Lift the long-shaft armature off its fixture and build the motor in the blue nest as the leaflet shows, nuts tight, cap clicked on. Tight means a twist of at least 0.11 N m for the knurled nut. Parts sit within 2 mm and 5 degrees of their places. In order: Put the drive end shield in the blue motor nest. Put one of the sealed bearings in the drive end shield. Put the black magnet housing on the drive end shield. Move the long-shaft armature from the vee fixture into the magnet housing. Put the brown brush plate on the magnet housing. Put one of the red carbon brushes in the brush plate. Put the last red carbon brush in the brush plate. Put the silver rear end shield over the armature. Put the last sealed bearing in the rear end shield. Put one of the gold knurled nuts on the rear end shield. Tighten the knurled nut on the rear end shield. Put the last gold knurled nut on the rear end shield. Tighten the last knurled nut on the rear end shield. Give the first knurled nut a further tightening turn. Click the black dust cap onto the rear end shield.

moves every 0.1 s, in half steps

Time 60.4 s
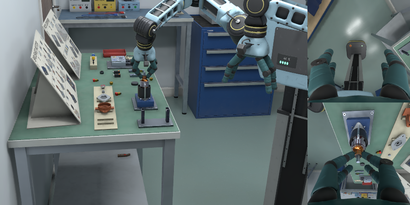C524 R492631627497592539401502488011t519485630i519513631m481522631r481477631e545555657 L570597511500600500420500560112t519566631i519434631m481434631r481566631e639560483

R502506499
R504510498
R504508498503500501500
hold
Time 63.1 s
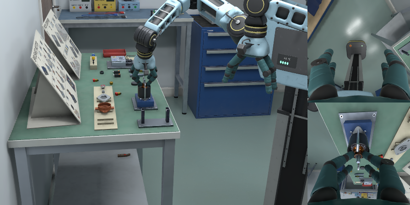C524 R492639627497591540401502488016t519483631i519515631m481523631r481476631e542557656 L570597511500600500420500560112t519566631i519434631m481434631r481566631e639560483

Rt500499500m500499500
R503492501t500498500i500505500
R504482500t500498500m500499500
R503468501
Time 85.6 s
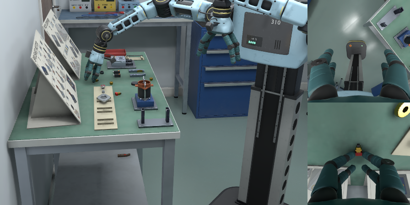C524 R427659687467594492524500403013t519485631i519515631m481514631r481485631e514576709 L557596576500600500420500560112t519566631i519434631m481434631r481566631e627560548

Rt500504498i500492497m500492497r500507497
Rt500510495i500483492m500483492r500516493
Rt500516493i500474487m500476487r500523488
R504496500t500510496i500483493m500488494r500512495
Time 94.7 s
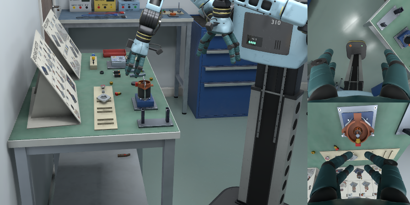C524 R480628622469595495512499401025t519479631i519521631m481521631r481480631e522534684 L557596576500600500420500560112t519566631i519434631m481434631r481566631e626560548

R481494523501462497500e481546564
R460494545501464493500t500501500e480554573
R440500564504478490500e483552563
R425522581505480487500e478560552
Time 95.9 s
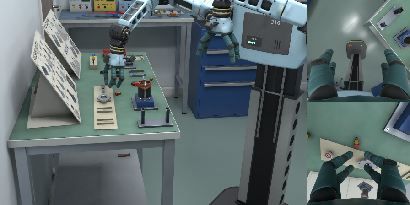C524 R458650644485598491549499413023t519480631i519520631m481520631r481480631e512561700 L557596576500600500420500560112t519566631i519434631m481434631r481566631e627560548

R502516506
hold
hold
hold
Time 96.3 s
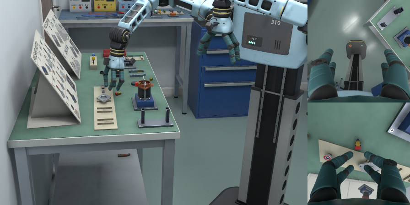C524 R458653644485598491549500413023t519480631i519520631m481520631r481480631e511562700 L557596576500600500420500560112t519566631i519434631m481434631r481566631e626560548

hold
hold
R503512503
R502528504
R502536504
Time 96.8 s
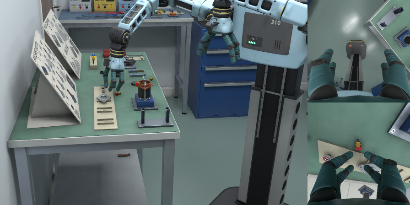C524 R458654645485598491549500413023t519480631i519520631m481520631r481480631e511563700 L557596576500600500420500560112t519566631i519434631m481434631r481566631e626560548

R503534503
R503526503
R504518500
hold
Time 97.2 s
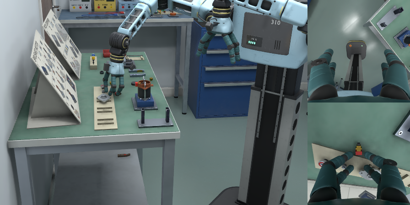C524 R458659645485598491549500413023t519480631i519520631m481520631r481480631e510565699 L557596576500600500420500560112t519566631i519434631m481434631r481566631e626560548

hold
hold
hold
R503490501
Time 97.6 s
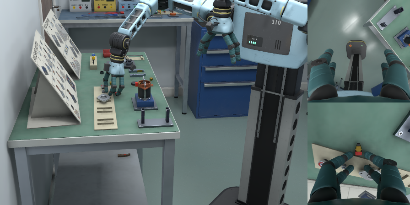C524 R458659645484598491549500413023t519480631i519520631m481520631r481480631e510566699 L558596576500600500420500560112t519566631i519434631m481434631r481566631e626560548

R503476501
R503466501t499500500
R504460500500500500500
R505466502
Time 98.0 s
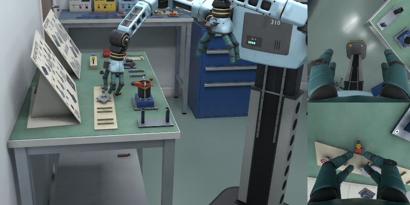C524 R458656645485598491549500413023t518480631i519520631m481520631r481480631e511564700 L557597576500600500420500560112t519566631i519434631m481434631r481566631e626560548

R505474502
Rt501500500
R503492501
hold
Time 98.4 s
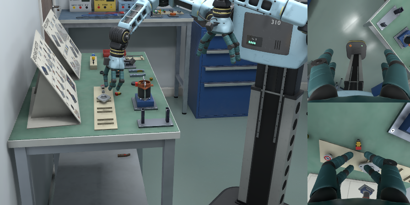C524 R458653645485598491549500413023t519480631i519520631m481520631r481480631e511562700 L557596576500600500420500560112t519566631i519434631m481434631r481566631e626560548

hold
hold
R505500502493500514500t500502500i500498500m500498500r500502500
R508506503485500528500t500507498i500490497m500489497r500510497
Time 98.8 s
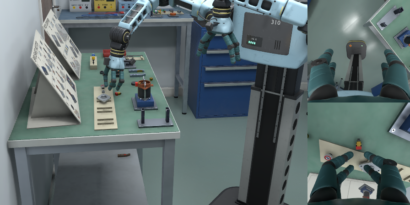C524 R458653645482598490549500413021t519481631i519519631m481519631r481480631e512562700 L557596576500600500420500560112t519566631i519434631m481434631r481566631e626560548

R508516503484500528500t500502499i500497499m500496499r500503499
R510526502488500522500t500508497i500488496m500488496r500512496
R508528503492500512500t500501500i500500501m500499500r500501500
R505526502t500506498i500492497m500491497r500508497
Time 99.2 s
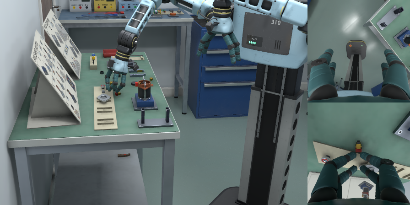C524 R458657645471594484549500413008t519487629i519511629m481511629r481489628e513559702 L558596576500600500420500560112t519566631i519434631m481434631r481566631e626560548

R503518501t500496502i500506503m500506503r500495503
R503510501
Ri500508503
R503504501t500497501i500506502
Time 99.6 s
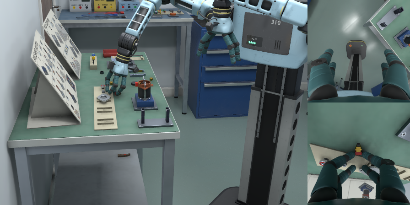C524 R458659645470594483549500413016t519484631i519516631m481515631r481485631e513560702 L557596576500600500420500560112t519566631i519434631m481434631r481566631e626560548

Rt500499501i500502501
Rr500499500
Ri500499500
hold
Rt500504500i500495500m500496500r500504500
Rt500504499i500492498m500493498r500507498
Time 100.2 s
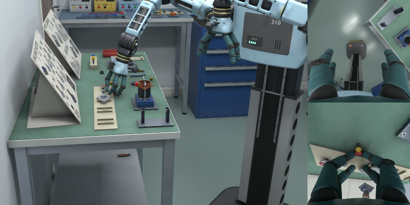C524 R458659645470594483549500413016t519484631i519516631m481516631r481484631e513560702 L558596576500600500420500560112t519566631i519434631m481434631r481566631e626560548

Rt500510496i500484494m500484494r500516494
Rt500514493i500478489m500478489r500521490
R504496500t500513494i500480490m500483491r500516492
R504482500m500488494r500512494
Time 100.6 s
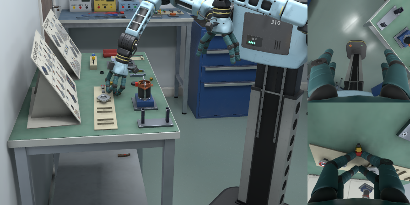C524 R458659645470594483549500413009t519488630i519513631m481505628r481494628e513560702 L557597576500600500420500560112t519566631i519434631m481434631r481566631e626560548

R504466500t500508497i500486494m500494497r500506497
R503458501t500505499i500491497m500499500r500501500
R503456501
R503466501
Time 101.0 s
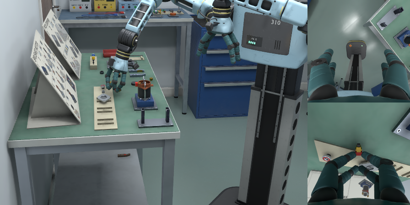C524 R458654645470594483549500413010t519487631i519513631m481507629r481493628e514557702 L557596576500600500420500560112t519566631i519434631m481434631r481566631e626560548

R503474501
R503484501t500505498i500492496m500498499r500501499
Rt500504499i500492497m500499500r500501500
Ri500493497
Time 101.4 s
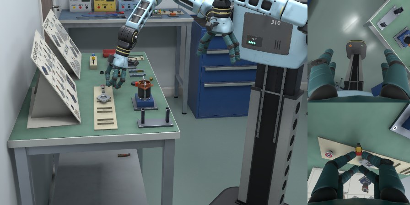C524 R458651645470594483549500413011t519487631i519514631m481507629r481493629e515555702 L557596576500600500420500560112t519566631i519434631m481434631r481566631e626560548

Rr500501500
Ri500493498
Ri500494498m500500499r500499500
Rt500504499
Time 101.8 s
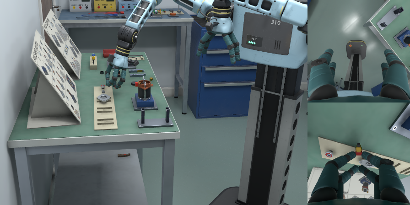C524 R458651645470594483549500413011t519487631i519514631m481507629r481492629e515555702 L557596576500600500420500560112t519566631i519434631m481434631r481566631e626560548

Rt500503499i500494498m500501500
hold
hold
R506482500500494500500
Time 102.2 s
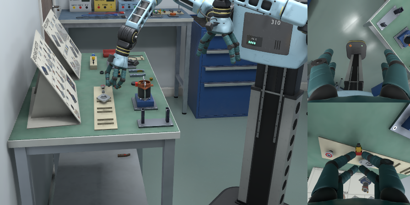C524 R458651645470594483549500413011t519486631i519514631m481508629r481492629e515555702 L557596576500600500420500560112t519566631i519434631m481434631r481566631e626560548

R514462497500484500500
R528432490500458500500
R545408484500430500500
R560392477500402500500t500505498i500493498m500498500r500501500
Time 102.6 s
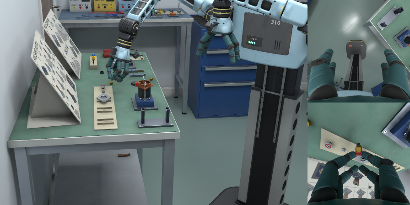C524 R462641643475594477568500426011t519486631i519514631m481508629r481492629e519551705 L557596576500600500420500560112t519566631i519434631m481434631r481566631e626560548

R569388474502386499500i500492497m500497499r500503499
R574408469500374500500t500506497i500490496m500496498r500504498
R578436468500368500500t500506498i500489496m500496498r500505498
R581464465500362500500t500507498i500488496m500495498r500505498
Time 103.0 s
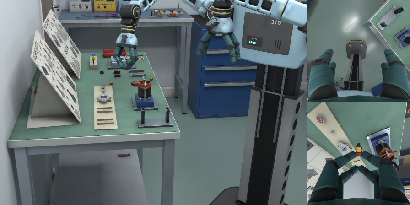C524 R473628639493594467598501482010t519487631i519514631m481506628r481493628e524553713 L558596576500600500420500560112t519566631i519434631m481434631r481566631e626560548

R580482463500360500500t500509497i500485494m500493497r500507497
R582492462500360500500t500509496r500507497
R582496464500362500500i500487494m500494497r500506497
R582498464498362501500t500507497i500488495m500495498r500505498
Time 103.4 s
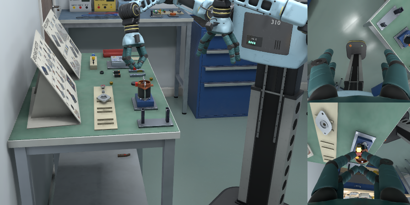C524 R486626633516595472584501554010t519487630i519513631m481506628r481494628e519562713 L557596576500600500420500560112t519566631i519434631m481434631r481566631e626560548

R582498464498362501500m500496498r500504498
R582500464498362501500t500507497i500487494m500495497r500505497
R581502465498366501500t500508497m500494497r500506497e452670420
R571514468500380500500e464646413
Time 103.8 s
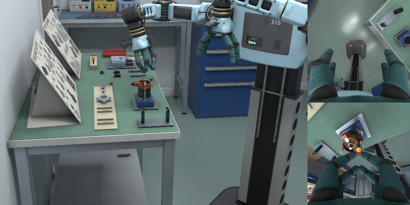C524 R498627628531594489527502596010t519487630i519513631m481506628r481494628e511583706 L557596576500600500420500560112t519566631i519434631m481434631r481566631e626560548

R562526472501398502500t500510496i500484493m500492496r500508496e475596424
R545532479501430502500m500491496r500509496
R528534489
R514528497i500483493
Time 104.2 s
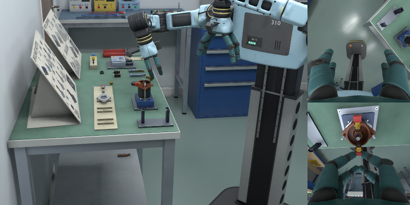C524 R505632625532595501490502599010t519487630i519513631m481506628r481494628e508595696 L557596576500600500420500560112t519566631i519434631m481434631r481566631e626560548

R506520500500494500500t500507497i500488495m500496498r500504498
Rt500504499i500493498m500500501r500500501
hold
Rm500499500r500501500
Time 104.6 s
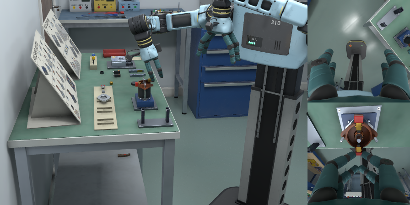C524 R505634625532595502488502599011t519487631i519514631m481507629r481492629e508595696 L557596576500600500420500560112t519566631i519434631m481434631r481566631e626560548

Rm500499499r500501499
Ri500493497m500500499r500500499
Rt500504499i500494498
Rt500503499m500501500
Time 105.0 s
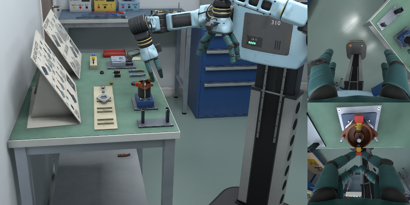C524 R505634625532595502488502599011t519487631i519514631m481507629r481492629e508595696 L557596576500600500420500560112t519566631i519434631m481434631r481566631e626560548

Rt500504499
Rm500499500
hold
R503500501
R503502501
R503506503
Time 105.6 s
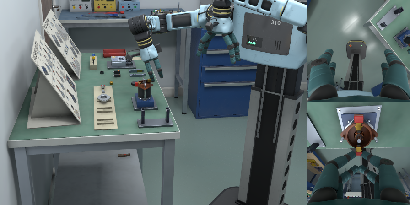C524 R505634625532595502488502599011t519487631i519514631m481507629r481492629e508596696 L557596576500600500420500560112t519566631i519434631m481434631r481566631e626560548

R503506503m500501500
R503506503r500500501
Rt500503499
hold
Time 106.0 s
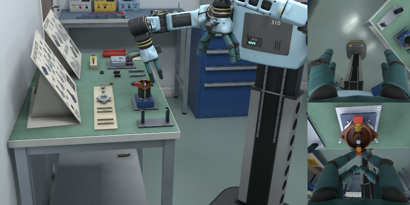C524 R505635625532595502488502599011t519487631i519514631m481508629r481492629e509595697 L557596576500600500420500560112t519566631i519434631m481434631r481566631e626560548

hold
Ri500495498
Rr500499500
hold
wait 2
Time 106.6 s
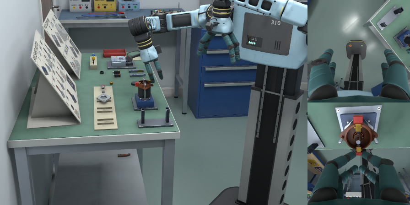C524 R505635625532595502488502599011t519487631i519514631m481508629r481491630e509595697 L557596576500600500420500560112t519566631i519434631m481434631r481566631e626560548

R503504501
R503510501
R503514501
R503514501
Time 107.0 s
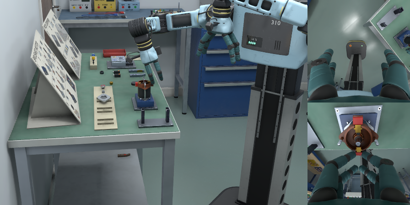C524 R505637625532595502488502599011t519487631i519514631m481508629r481491630e509596697 L557596576500600500420500560112t519566631i519434631m481434631r481566631e626560548

hold
hold
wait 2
Rt500502499i500497499
Rt499500500i500500501
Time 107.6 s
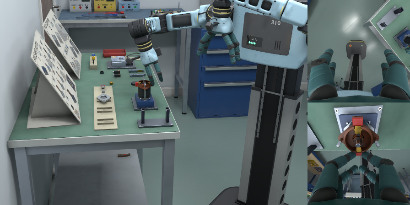C524 R505638625532595502488502599011t519487631i519514631m481508629r481491630e509596697 L557596576500600500420500560112t519566631i519434631m481434631r481566631e626560548

Rt500498500i500502500m500502500r500498500
Rt500496500i500504500m500505500r500495500
Rt500492500i500507499m500509501r500491501
Rt500494500i500505500m500510502r500491501
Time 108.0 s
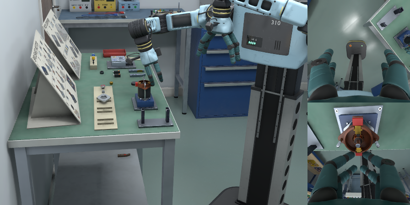C524 R505638625532595502488502599019t519482631i519518631m481512629r481487630e509596697 L557596576500600500420500560112t519566631i519434631m481434631r481566631e626560548

Rr500493501
Ri500501500m500505501r500495501
R504494498m500503501
R504484500
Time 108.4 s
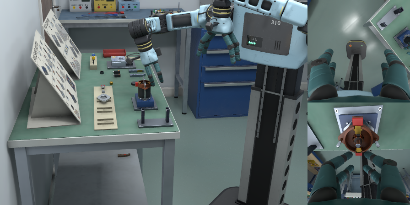C524 R505638625532595502488502599026t519479631i519521631m481519631r481480631e509596697 L557596576500600500420500560112t519566631i519434631m481434631r481566631e626560548

R504472500
R503458501m500501500
R503456501
R503460501
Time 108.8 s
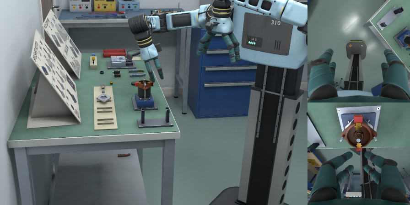C524 R505633625532595502488502599026t519479631i519521631m481521631r481479631e508595696 L557596576500600500420500560112t519566631i519434631m481434631r481566631e626560548

R503470501
R503478501
R504486500e498496494
Re498496496
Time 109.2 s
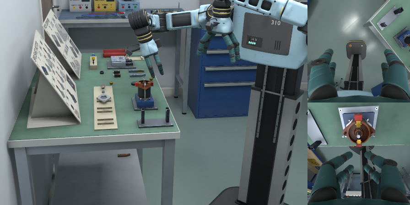C524 R505629625532595502488502599026t519479631i519521631m481521631r481479631e508595696 L557596576500600500420500560112t519566631i519434631m481434631r481566631e626560548

hold
hold
R503498501
hold
hold
